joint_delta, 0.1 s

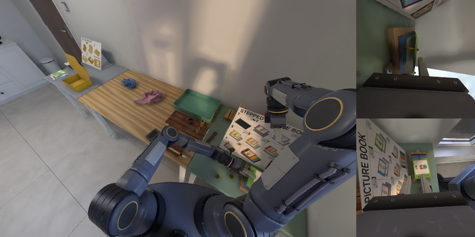R joints -20 23 -42 90 -30 89 107, 359 -421 1058, -44 -32 -84, -83 51 25, 24. L joints -16 109 46 66 27 34 -39, 252 -390 810, -50 -86 -14, -6 -12 99, 13. Torso joints 509. Base. Head 4 50. Camera 49 3 1518, 64 5 -77, 7 -100 0

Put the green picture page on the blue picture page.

R568583544352514513405500 L500501500500500500499505 B500500500
